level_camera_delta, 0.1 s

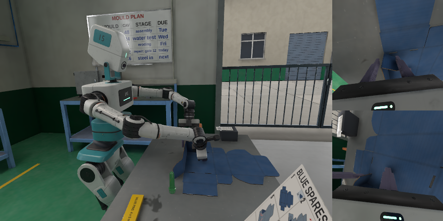R 197 527 981, 23 78 58, -4 60 -80, 0. L 124 498 1101, -6 94 -34, 99 0 -17, 60. Base. Camera 544, -1 23 97, 100 4 0

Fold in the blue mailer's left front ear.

R498517496497500501501 L490501476500500500460
